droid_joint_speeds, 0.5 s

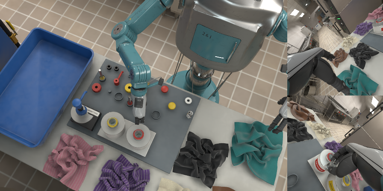R joints 56 32 -45 99 43 -82 27, 553 -164 1090, 0 0 -100, 95 30 0, 17, tips 15 31 124, 23 63 125, 6 63 125. L joints 86 80 -54 134 79 -89 52, 381 318 1244, 0 0 -100, -100 0 0, 96, tips 15 12 123, 21 -106 124, 4 -106 125. Torso joints 423. Base. Camera 868 -6 2198, -34 -16 -93, -43 90 0

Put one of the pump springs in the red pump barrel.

[0.31, -0.33, -0.04, -0.67, -0.01, 0.11, -0.25, 0.98, 0.000, 0.000, 0.000, 0.000, 0.000, 0.000, 0.000, 0.000, 0.000, 0.00, 0.00, 0.00, 0.00, 0.00, 0.00, 0.00, 0.00, 0.000, 0.000, 0.000, 0.000, 0.000, 0.000, 0.000, 0.000, 0.000, 0.000, 0.000, 0.000, 0.000]
